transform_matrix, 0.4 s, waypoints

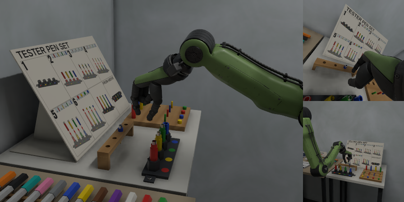R 506 -254 956, 14 -4 -99, 95 -27 14, 11, tips 15 28 124, 15 65 125, 6 43 74, -10 40 66. Camera 269 366 1208, 31 -90 -31, -94 -34 3
matrix: 0.277 0.951 0.136 0.506 0.961 -0.274 -0.041 -0.254 -0.001 0.142 -0.990 0.956; gripper: 0.011; thumb: 0.015 0.028 0.124; index: 0.015 0.065 0.125; middle: 0.006 0.043 0.074; ring: -0.010 0.040 0.066

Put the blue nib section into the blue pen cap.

matrix: 0.263 0.963 0.057 0.567 0.965 -0.262 -0.021 -0.248 -0.006 0.060 -0.998 0.937; thumb: 0.014 0.028 0.124; index: 0.015 0.066 0.126; ring: -0.010 0.040 0.065
